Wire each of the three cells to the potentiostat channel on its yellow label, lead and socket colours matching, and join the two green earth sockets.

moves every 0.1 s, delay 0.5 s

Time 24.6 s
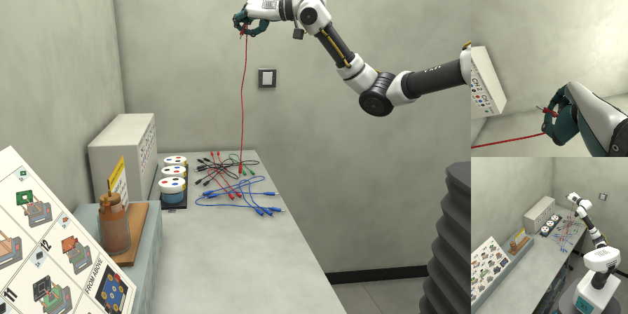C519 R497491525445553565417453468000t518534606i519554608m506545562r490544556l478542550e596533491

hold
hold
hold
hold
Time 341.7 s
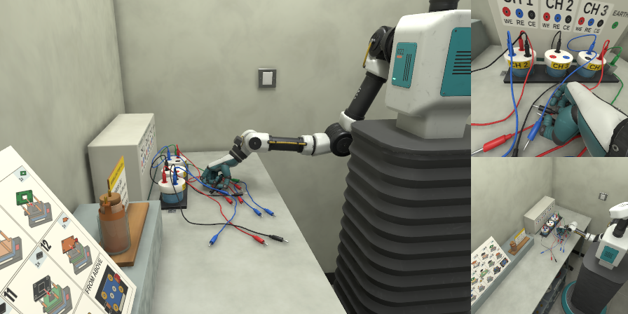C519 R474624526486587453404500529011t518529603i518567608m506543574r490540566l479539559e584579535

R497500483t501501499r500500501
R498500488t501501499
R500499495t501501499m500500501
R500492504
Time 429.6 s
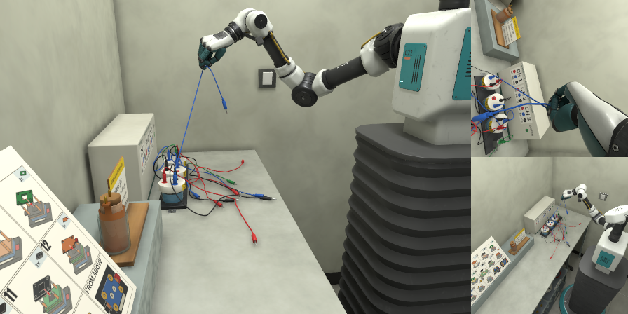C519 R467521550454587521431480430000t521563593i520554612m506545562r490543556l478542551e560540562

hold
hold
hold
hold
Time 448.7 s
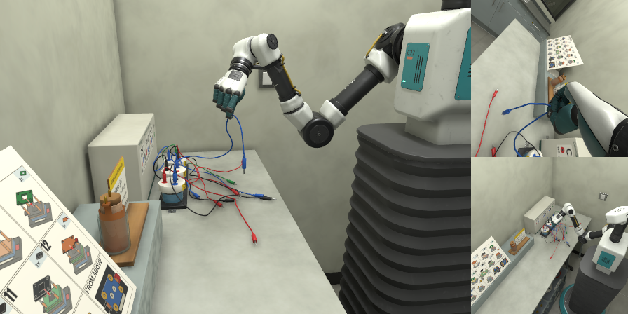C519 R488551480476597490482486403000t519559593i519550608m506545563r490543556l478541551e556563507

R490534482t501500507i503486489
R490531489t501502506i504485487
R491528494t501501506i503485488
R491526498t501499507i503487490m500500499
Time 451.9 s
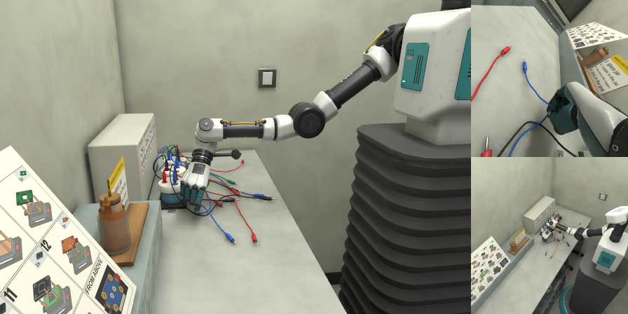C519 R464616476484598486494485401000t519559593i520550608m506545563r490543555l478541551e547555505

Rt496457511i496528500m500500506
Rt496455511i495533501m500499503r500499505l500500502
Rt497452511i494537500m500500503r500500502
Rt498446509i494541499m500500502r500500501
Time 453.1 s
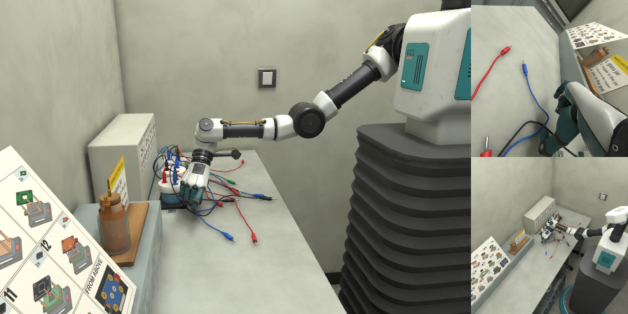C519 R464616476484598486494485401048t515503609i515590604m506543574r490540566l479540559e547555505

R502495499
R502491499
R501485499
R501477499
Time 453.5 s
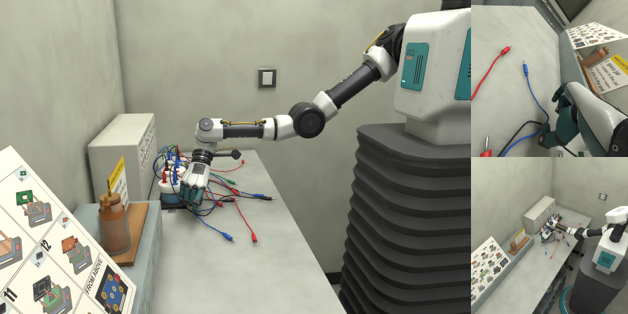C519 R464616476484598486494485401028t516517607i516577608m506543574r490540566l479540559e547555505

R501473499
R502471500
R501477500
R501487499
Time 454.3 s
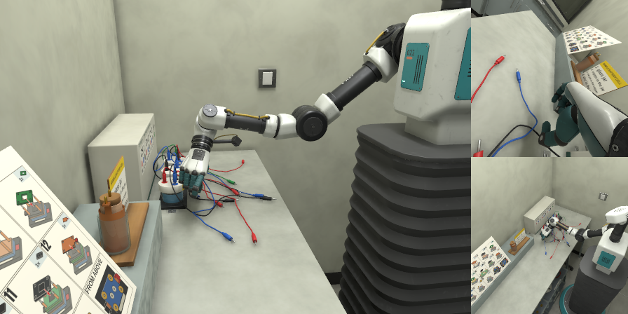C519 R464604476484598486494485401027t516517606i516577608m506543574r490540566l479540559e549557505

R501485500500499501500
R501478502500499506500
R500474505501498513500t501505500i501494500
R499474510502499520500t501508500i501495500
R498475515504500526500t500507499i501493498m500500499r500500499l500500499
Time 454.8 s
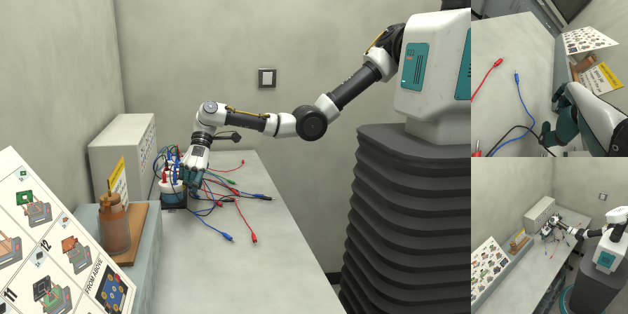C519 R464603476484598486494485401027t516517606i516577608m506543574r490540566l479540559e549557505

R498481518505503527500t500501500i500496500m500501500r500499500l500499500
R497488520506505527500t501505500i500495500r500499500
R496495522506507527500i500496501m500500501r500500501
R495501522507508527500t500502500i500496500r500501500
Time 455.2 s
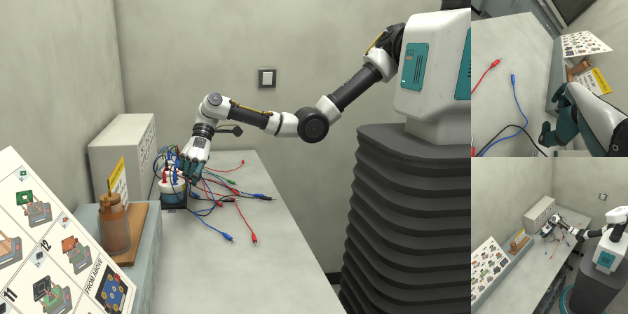C519 R464595477475596486497485401026t516518606i516575608m506543574r490540566l479540559e552560506

R494508521507510527500t500501500
R493513519507511525500t500500499i501497499
R488516516507512521500t501509496i502489495m500500498r500500498l500501498
R482516512505510517500t500501500i500500501m499500500r500499500l500501500
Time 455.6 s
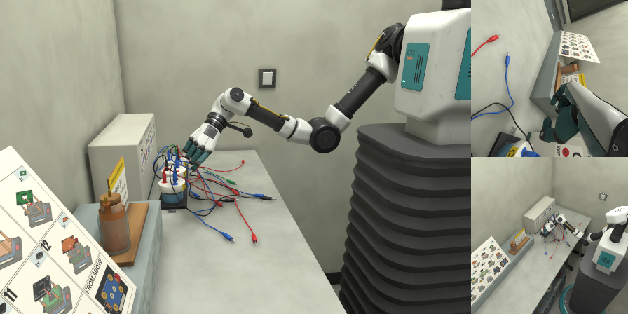C519 R461587487438578495497492400015t517526606i517568607m506544574r490540566l479539559e566571511

R483512507503506510500l500500501
R487506503m500500501r500500501
R494501500
hold
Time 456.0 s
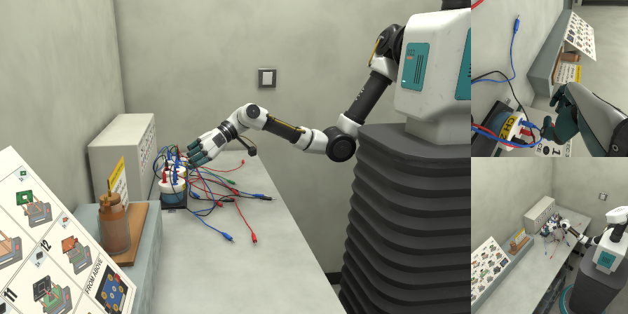C519 R457589495416554510487498401011t517528606i518564607m506543574r490540566l479539559e576577512

Ri500500499
hold
R501498499
hold
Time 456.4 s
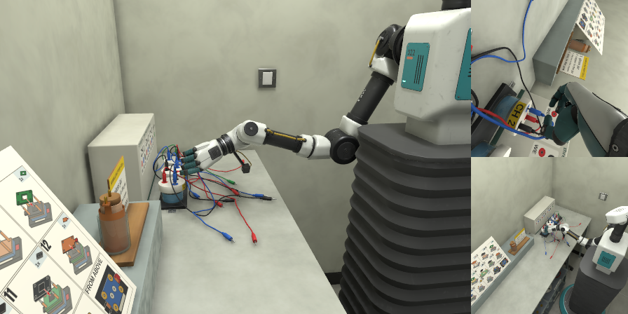C519 R450594500410539521478500403009t517530606i518564608m506543574r490540566l478539560e577577510

R500499499
R498504500
R495510500500501500500
R492512501
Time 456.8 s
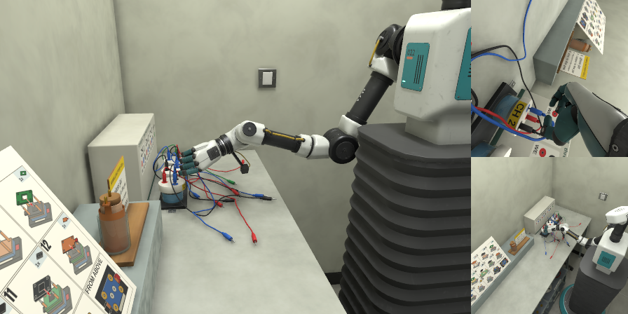C519 R450594500410539521477500403009t517529606i518564607m506543574r490540566l478539560e576577510

R491510501
R491508501
R491506501
R493504501
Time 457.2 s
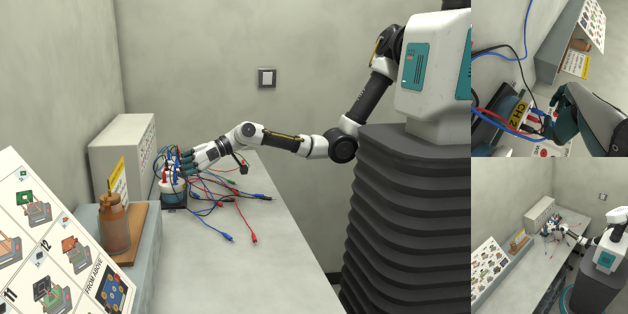C519 R449596500411539521477500403009t517529606i518564607m506543574r490540566l478539560e575576510

R494502501
hold
R500498500
hold
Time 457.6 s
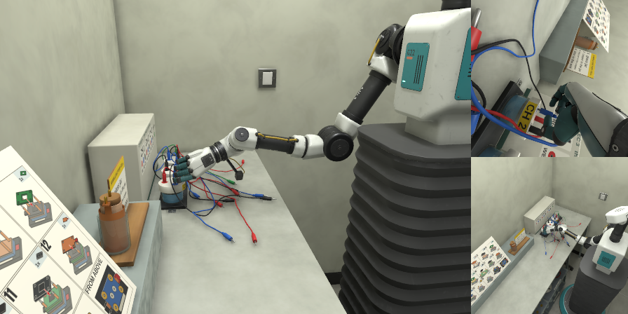C519 R445601500411539522477500403009t517529606i518564607m506543574r490540566l478539560e572575510

Rt500505500i500495500
hold
hold
Rt500502500i500495500
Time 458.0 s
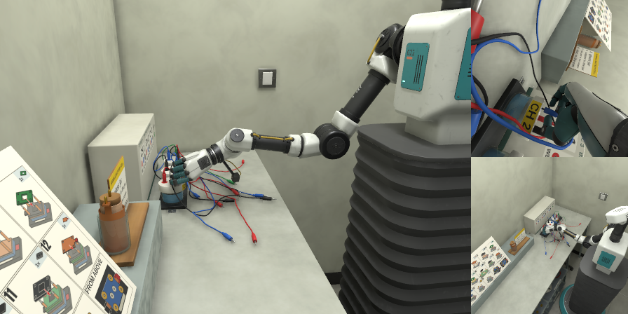C519 R442602501411539522477500403009t517529606i518564607m506543574r490540566l478539560e569573510

hold
Rt500497500i500495500
Rt501503498i501495498r500500499l501500499
Rt502514493i503487492m500500497r500500497l501500498
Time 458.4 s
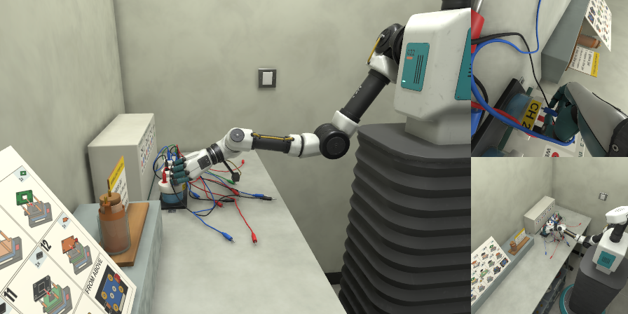C519 R442602501411539522477500403004t517533606i518560608m506543574r490540566l478539560e569573511

Rt503523486i505481485l501500497
Rt503523485i505480484m500500497r500500497
Rt503524485i505478484m500500497r500500497l501500497
Rm500500497r500500497
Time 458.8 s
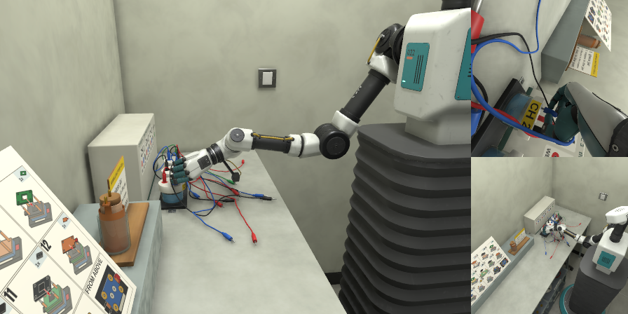C519 R442602501411539522477500403002t517532606i518557608m506543574r490540566l478539560e569573511

Rt503524484i505477483m500500497r500500497l501501498
Rm500500497r500500497l500500498
hold
R500500499t504525483i506476482m500500497r500501497l500500498
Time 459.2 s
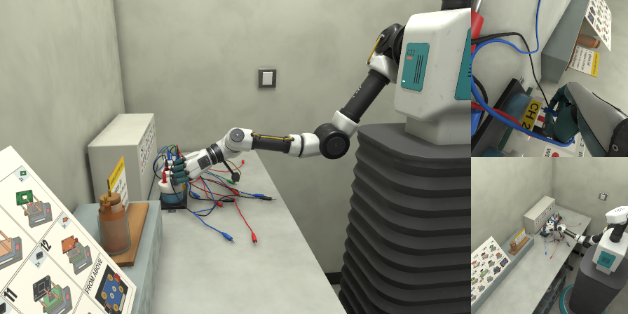C519 R442602501411539522477500403000t518535606i519556608m506543571r490540563l479539557e569573511

R501502499
R501505499
R501507499i506476481m500501498r499501499l500501499
R501509500
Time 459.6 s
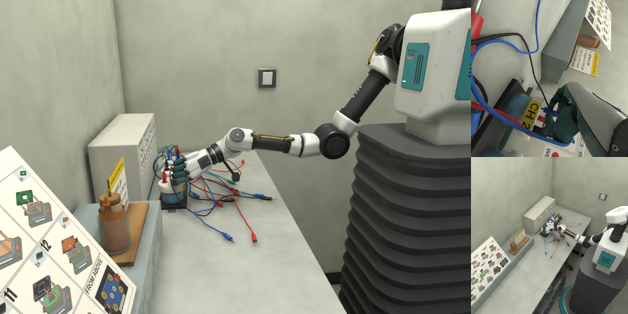C519 R443602501411539522477500403000t518536606i519556609m507543567r490540559l479539554e569573511

R501510500
R501511501m500501499r500502499l500501499
R501512501500499498500
R501513501
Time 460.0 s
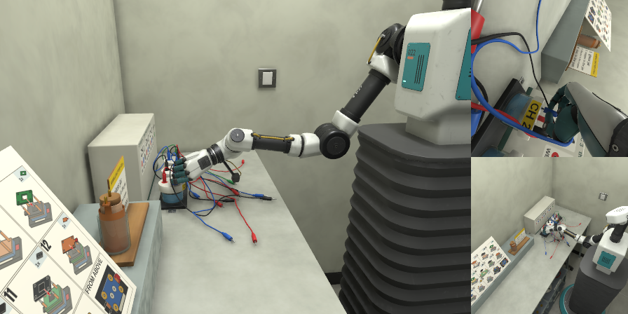C519 R442602501410539522476500403000t517536606i518556609m507543564r490541557l479540552e569573511

R501514502
R502515502
R502517502
R502518503
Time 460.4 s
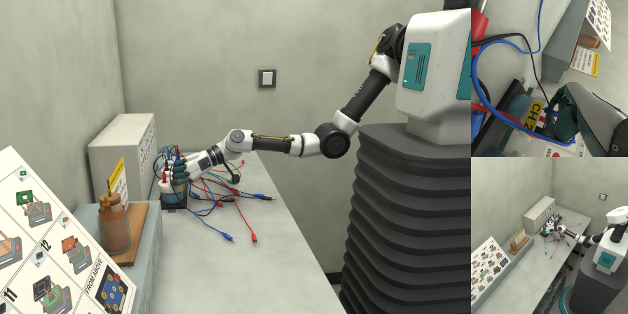C519 R442603501410538522477499403000t516536606i518556609m507545563r490542556l478541551e569573511

R499500500500500500500
R499500499501500499500
hold
hold
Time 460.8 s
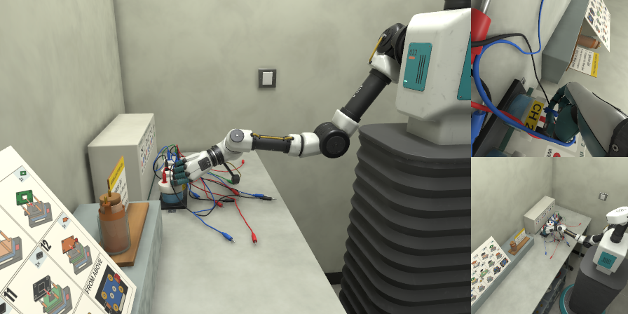C519 R443604501410539521477499403000t516537606i518556609m507545562r490543556l478541551e568573511

hold
R500501500500500500500
hold
R501500499
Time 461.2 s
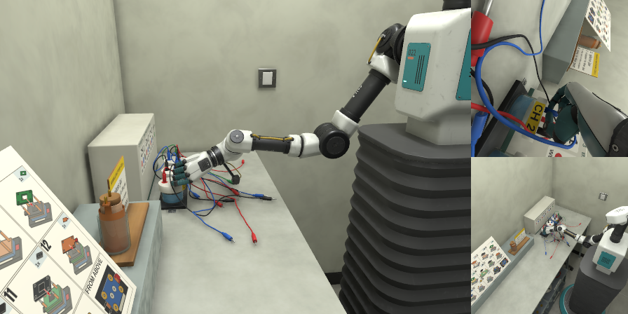C519 R443604501410539521477499403000t517537606i518556609m507545562r490543556l478541551e569573511

R501499498501500499500
R501499498500500498500
R501499498500500496500
R501499499500500495500
R501499499499500495500
R502499499499500495500
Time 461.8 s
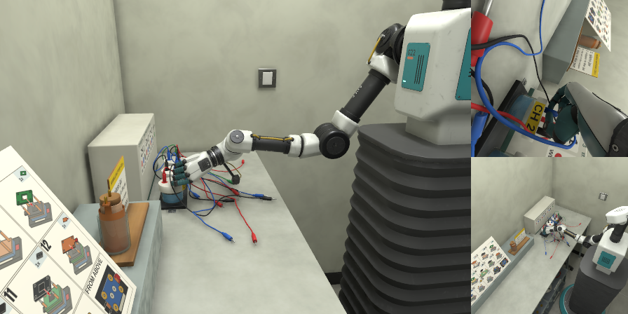C519 R443604501410539521477499403000t517537606i518556609m507545562r490543556l478541551e569573511

R502500499499500495500
hold
R502500498500500498500
hold
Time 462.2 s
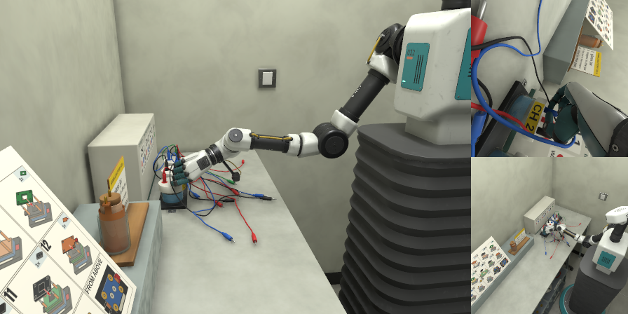C519 R443604501413544521477500403000t517536606i518556609m507545562r490543556l478541551e568573510

hold
R501499499
hold
Rt503518488i504482486m500499503r500499502l500499501
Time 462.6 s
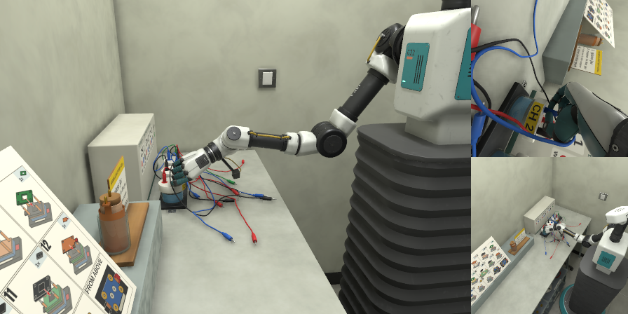C519 R443604501415549520477500403000t517537607i518556609m507545562r490543556l478541551e567572510

Rt501506496i501496495m500498507r500499503l501499505
Rt500495499i499506498m500500508r500498508l501497506
R501498498t500494500i499508499m500500509r500499505l501499506
Rt501493501i499508500
R501497499i500504500r500500502l500500503
Rt500499500i500500501
Ri500499500r500500502
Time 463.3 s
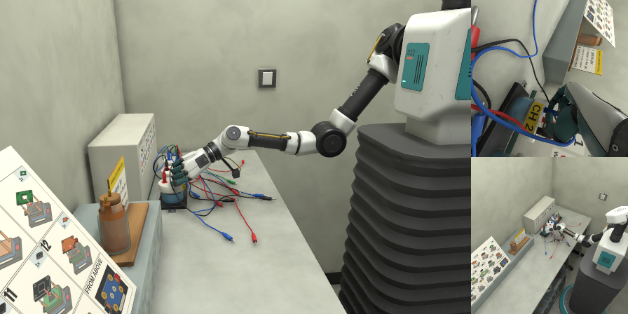C519 R443604501416550520477501403000t517536606i518557608m507543567r490542558l478540554e567572510

Rr500500502
hold
hold
R501497499
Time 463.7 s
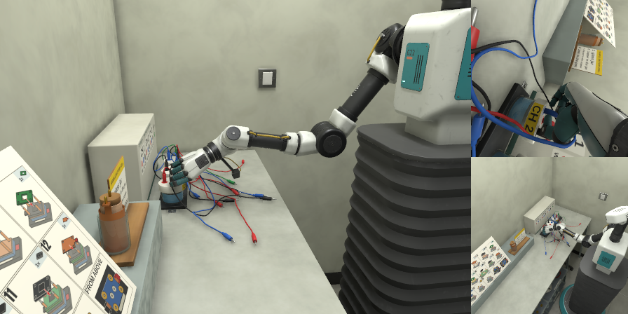C519 R443604501416550520477501403010t518529606i518565608m507544574r490541564l479539559e567572510

R501495499
R501494499500499499500
R501494499
R500494500
R501496500499500499500
R501496499
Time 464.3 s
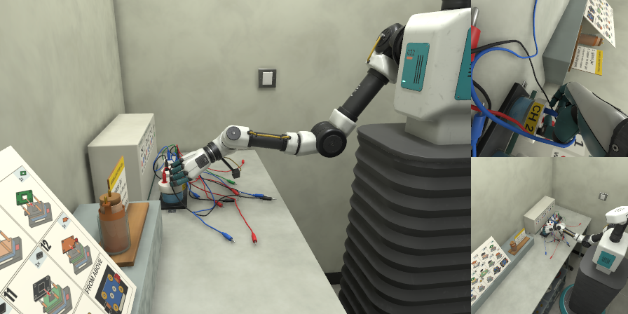C519 R443604501416550521477501403009t517530606i518564608m507544574r490541566l479539560e567572510

R501497499500499499500
R501498499500499498500
hold
hold
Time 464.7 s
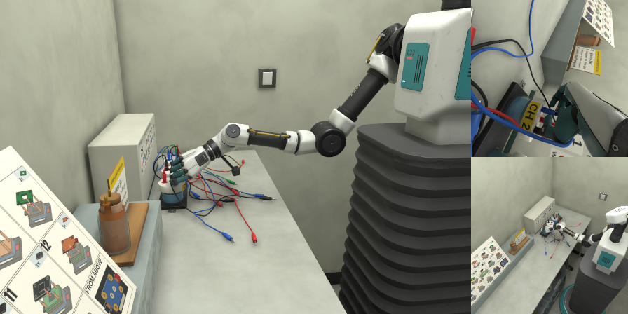C519 R443602501416550520478501403009t517530606i518564608m507544574r490541566l479539560e566571511

hold
Rt500505500i500495500
hold
hold
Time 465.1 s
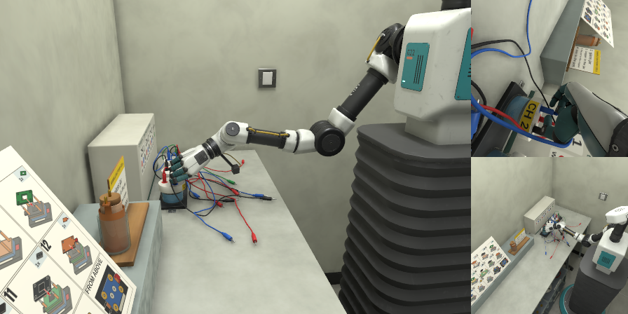C519 R443602501417552519478501402009t517530606i518564608m507544574r490541566l479539560e565571511

Ri500495500
Rt500498500
Rt500496500i500498500
Rt501508496i502491495m500500499r500500499l500501499
Rt502519490i503484489m500500497r500500497l501500497
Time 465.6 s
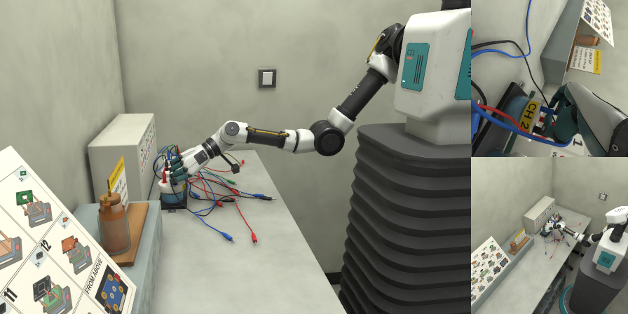C519 R443602501417553519478500402004t517533606i518561608m507544574r490541566l479539560e565571511

Rt503525485i505479484
Rm500500497r500500497l501500497
Ri504478483m500500497r500500497l501500497
Rt504523484i505477483m500500497
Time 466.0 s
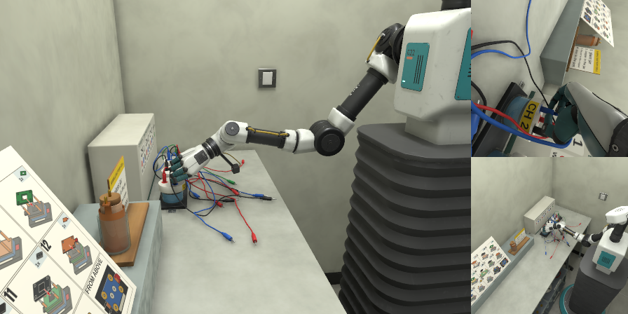C519 R443602501417553518478500402003t517532606i518557608m507544574r490541566l479539560e565571511

Rt504523484m500500497r500500497l500500498
Rt504524483m500500497l500500498
Ri506476481m500500497r500501497l500501498
hold
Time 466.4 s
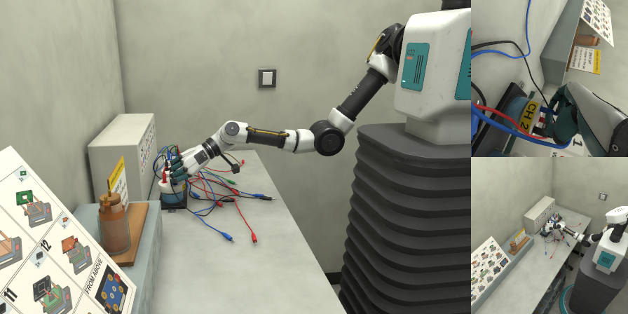C519 R443602501417553518478500402000t517536606i519557608m507544571r490541562l479539556e565571511

R501501500m500500497r499501498l500501499
R501502500
R501503501
R501505501m500501499r500501499l500501499
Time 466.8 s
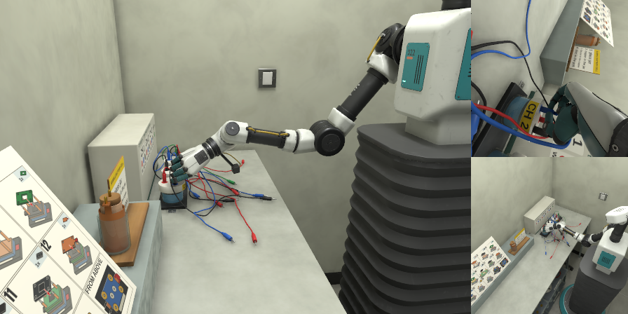C519 R443602501417553518478500402000t517536606i519557609m507544567r490540559l479539554e565571511

R501506501
R501508502
R501509502
R501510502
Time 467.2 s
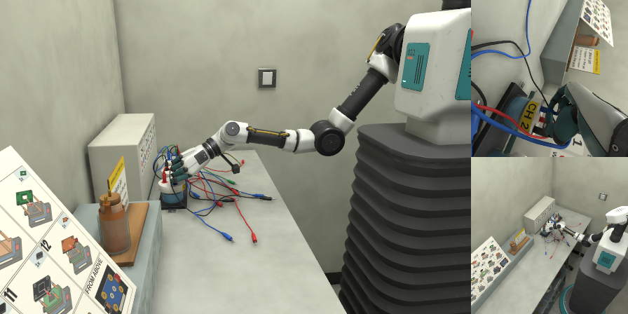C519 R443602501417553518478500402000t517536606i518557609m507544564r490541557l479540552e565571511

R501512503
R502513503
R502514503
R502515503
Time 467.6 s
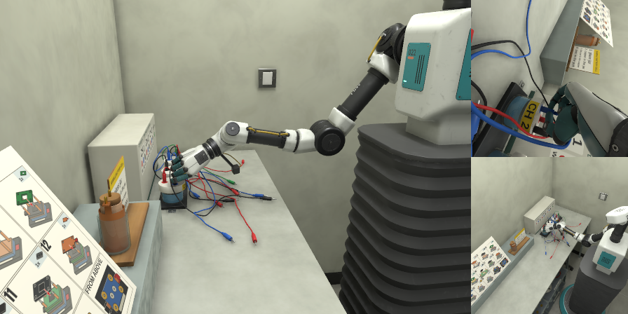C519 R443602501417552518478500402000t517537606i518557609m507545563r490542557l478541551e565571511

hold
R502514503
hold
hold
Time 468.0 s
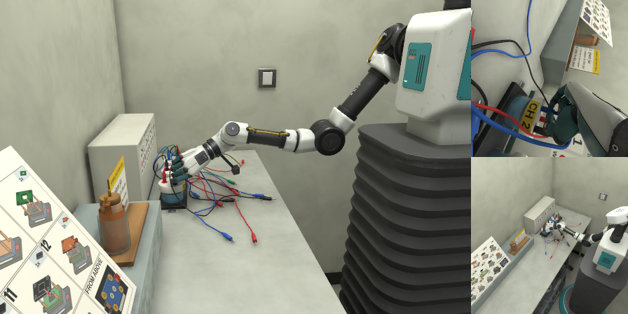C519 R443602501416552518478499402000t516537605i518557609m507545563r490542556l478541551e565571512

R502513503
R502511502
R502508502501499498500
R502506501
R502505500
R502505499
R502506500
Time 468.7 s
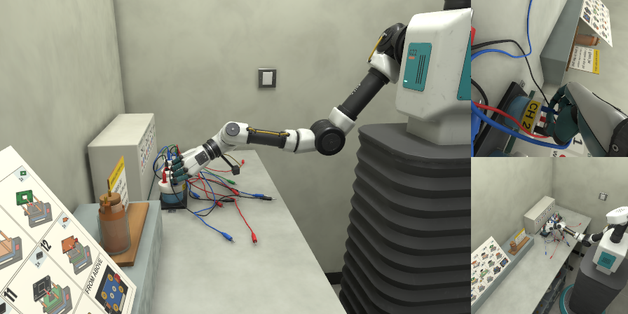C519 R443602501416552518478499402000t516537605i518558609m507545563r490542556l478541551e565571512

R502508500
R502510501
R502511501
R502513502
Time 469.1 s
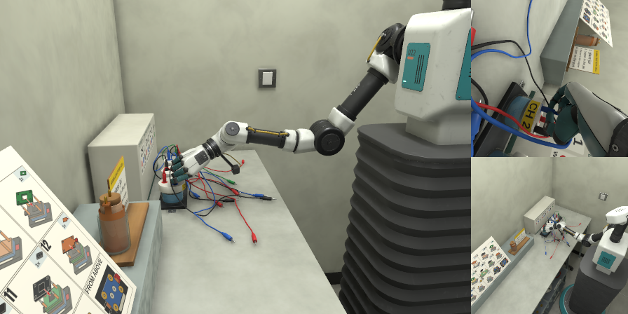C519 R443602501417552518479499402000t516537605i518557609m507545563r490542556l478541551e565571512

R502514502
R503516503
R503517503
R498500499500500500500
hold
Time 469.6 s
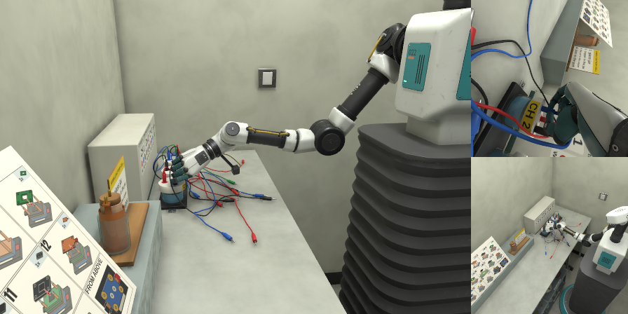C519 R443602501416552518479499402000t516537605i518557609m507545563r490542556l478541551e565571512

hold
R499501500501500500500
hold
hold
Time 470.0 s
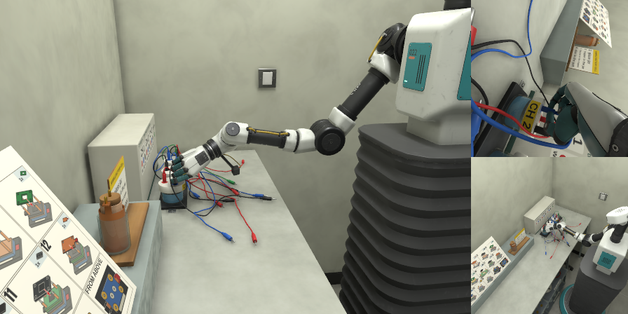C519 R443602501416551518479499402000t516537605i518558609m507545563r490542556l478541551e565571512

R500500499t504521486i505478483m500500501
R500499499t503511494i503488491m500499505r500499504l501499503
Rt501498501i500501498m500499509r500498508l501498507
R501499499t501494501i499506499m499501507
